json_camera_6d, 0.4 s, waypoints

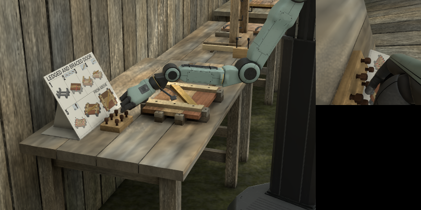R -139 17 2194, -56 49 67, -65 25 -72, 14, tips 19 33 149, 20 79 150, 7 52 89, -13 48 80. Base. Camera 870, -1 -93 -36
{"arm": {"position": [-0.139, 0.017, 2.194], "rotation": [0.517, 0.837, -0.180, -0.652, 0.248, -0.717], "gripper": 0.014, "thumb": [0.019, 0.033, 0.149], "index": [0.020, 0.079, 0.150], "middle": [0.007, 0.052, 0.089], "ring": [-0.013, 0.048, 0.080]}, "base": [0.000, 0.000, 0.000]}

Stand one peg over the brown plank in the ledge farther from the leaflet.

{"arm": {"position": [-0.139, 0.030, 2.199], "rotation": [0.517, 0.837, -0.180, -0.651, 0.248, -0.717], "gripper": 0.007, "thumb": [0.019, 0.039, 0.149], "index": [0.021, 0.073, 0.150], "middle": [0.007, 0.052, 0.089], "ring": [-0.013, 0.049, 0.080]}, "base": [0.000, 0.000, 0.001]}
